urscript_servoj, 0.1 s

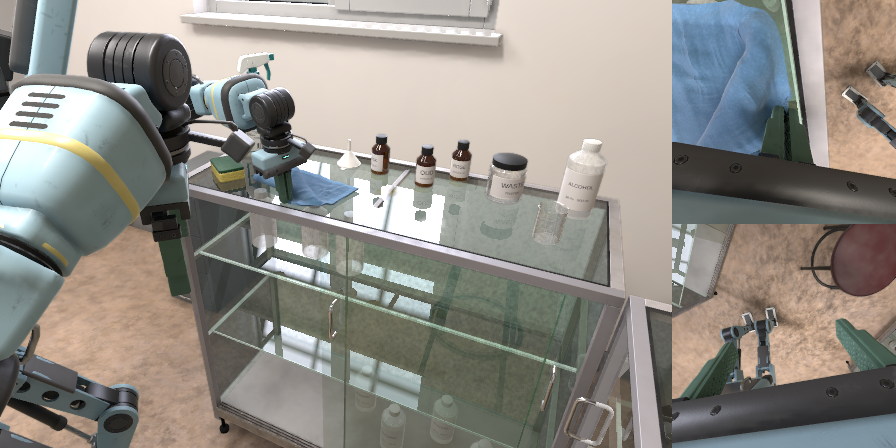R joints 158 65 -87 116 -56 115 -120, 359 -319 1148, 0 1 -100, 0 -100 -1, 110. L joints 128 28 -89 88 92 -95 -6, 566 134 975, 9 4 -100, -91 -40 -10, 4. Torso joints 372. Camera 406 -809 1453, 25 83 -50, 96 -28 0
servoj([2.7641, 1.1305, -1.5182, 2.0238, -0.9740, 2.0092, -2.1013]) # right
rq_move(0) # right
servoj([2.2396, 0.4803, -1.5533, 1.5429, 1.6076, -1.6552, -0.0976]) # left
rq_move(247) # left
set_torso([0.372])

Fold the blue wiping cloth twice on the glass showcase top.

servoj([2.2377, 0.4812, -1.5535, 1.5381, 1.6027, -1.6521, -0.1029]) # left
rq_move(242) # left
